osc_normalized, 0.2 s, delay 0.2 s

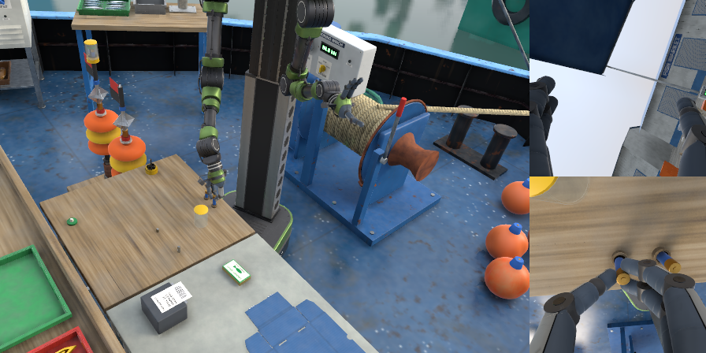R 512 47 860, -1 -3 -100, -42 -91 3, 2, tips 0 -8 145, 12 12 147, -12 10 146. L 403 525 1430, 59 55 58, 43 40 -81, 126, tips 0 75 145, 12 -74 147, -12 -74 147. Base. Camera 1811 741 2178, -73 -27 -63, -42 90 10

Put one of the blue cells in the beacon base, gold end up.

[-0.007, -0.222, 0.146, 0.001, 0.000, 0.043, 0.99, 0.000, 0.000, 0.000, 0.000, 0.000, 0.000, 0.000, -0.008, -0.001, 0.000, 0.000, 0.000, 0.000, 0.000, 0.000, -1.00, 0.000, 0.000, 0.000, 0.000, 0.000, 0.000, 0.000, 0.000, 0.000, 0.000, 0.000, 0.000]
